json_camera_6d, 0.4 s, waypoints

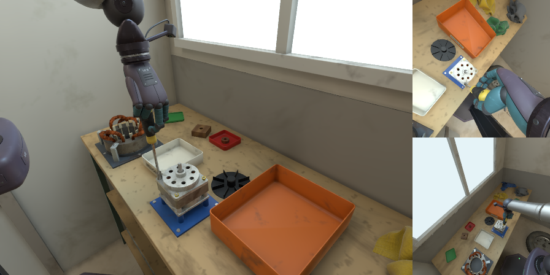R -139 -45 560, -32 63 71, 64 70 -33, 30, tips 15 26 124, 25 69 125, 6 72 125, -10 42 56, -22 42 51. Base. Camera 1360, -5 -86 -51
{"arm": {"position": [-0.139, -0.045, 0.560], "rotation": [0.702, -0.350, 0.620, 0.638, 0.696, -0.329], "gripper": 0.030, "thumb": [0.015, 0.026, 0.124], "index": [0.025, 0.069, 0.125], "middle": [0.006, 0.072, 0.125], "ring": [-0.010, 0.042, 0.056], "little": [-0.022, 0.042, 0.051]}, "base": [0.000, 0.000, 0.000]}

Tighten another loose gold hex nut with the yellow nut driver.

{"arm": {"position": [-0.143, -0.044, 0.560], "rotation": [0.945, 0.181, -0.272, -0.293, 0.838, -0.461], "gripper": 0.016, "thumb": [0.017, 0.049, 0.116], "index": [0.022, 0.057, 0.121], "middle": [0.006, 0.057, 0.120], "ring": [-0.011, 0.043, 0.056], "little": [-0.021, 0.041, 0.052]}, "base": [0.000, -0.001, 0.000]}
